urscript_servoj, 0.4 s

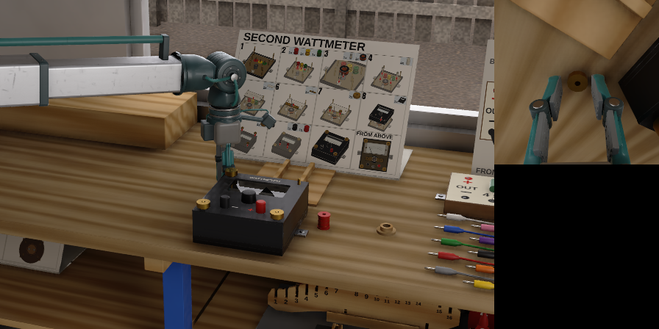R joints -41 85 234 238 0 -85 12, 754 606 30, 0 0 -100, 48 -88 0, 33. Torso joints 607. Base. Camera 1167 -916 702, -22 90 -38, 97 24 1
servoj([-0.7114, 1.4851, 0.234, 0.238, -0.0032, -1.4837, 0.2087])
rq_move(167)
set_torso([0.607])
set_base([0.000, 0.000, 0.0000])

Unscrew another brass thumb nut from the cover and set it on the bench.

servoj([-0.6938, 1.5385, 0.231, 0.235, -0.0028, -1.5410, 1.2271])
